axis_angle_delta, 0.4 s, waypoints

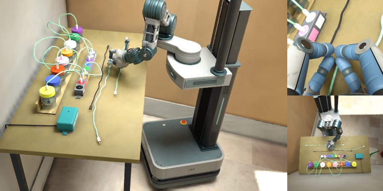R 466 -145 58, 36 -77 -53, -43 36 -83, 11, tips 0 -15 156, 11 0 155, 0 14 156, -15 0 156. Base. Camera 734 1453 1049, -23 -76 -61, -97 24 6

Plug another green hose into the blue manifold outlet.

position: -2.2 0.6 0.7; rotation: 0.40 0.36 -0.84 12.9; gripper: 1.1; thumb: 0.0 0.0 0.0; index: 0.2 0.0 0.1; middle: 0.0 0.0 0.1; ring: 0.1 0.0 0.0
base: 0.0 0.0 0.0
